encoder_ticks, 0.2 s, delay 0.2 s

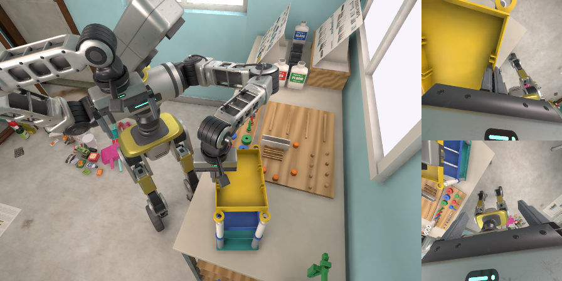R joints 156 26 -107 99 -30 98 -112, 281 -74 499, 0 0 -100, 0 -100 0, 110. L joints 107 24 -88 91 105 -98 36, 442 70 319, 0 0 -100, -53 -85 0, 2. Torso joints 467. Base. Camera 737 -102 929, -54 30 -78, 52 85 -4
3825,2339,836,3171,1703,3161,776,110,3261,2323,1044,3082,3248,930,2456,2,467,0,0,2048

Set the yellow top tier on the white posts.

3825,2340,836,3171,1704,3161,777,110,3243,2327,1033,3095,3228,942,2460,0,467,0,0,2048
